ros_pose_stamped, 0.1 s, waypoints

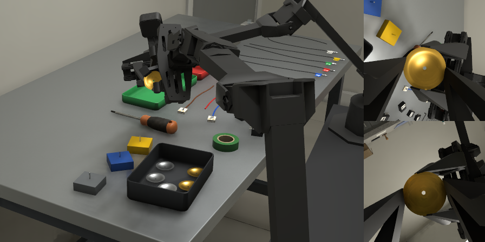R 472 -17 212, -33 94 9, -92 -34 20, 38. L 462 -7 218, 57 -53 -62, 37 -51 78, 38. Camera 0 1027 660, 33 -84 -43, -92 -38 3
right_pose: {position: {x: 0.4724, y: -0.0172, z: 0.2119}, orientation: {x: -0.508, y: 0.442, z: 0.643, w: 0.364}}
right_gripper: {position: 0.0377}
left_pose: {position: {x: 0.4615, y: -0.0069, z: 0.2181}, orientation: {x: 0.847, y: 0.307, z: 0.198, w: 0.386}}
left_gripper: {position: 0.0377}

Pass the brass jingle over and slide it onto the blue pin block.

right_pose: {position: {x: 0.4731, y: -0.0163, z: 0.2127}, orientation: {x: -0.504, y: 0.447, z: 0.642, w: 0.367}}
right_gripper: {position: 0.0279}
left_pose: {position: {x: 0.4627, y: -0.0074, z: 0.2178}, orientation: {x: 0.847, y: 0.306, z: 0.199, w: 0.386}}
left_gripper: {position: 0.0284}
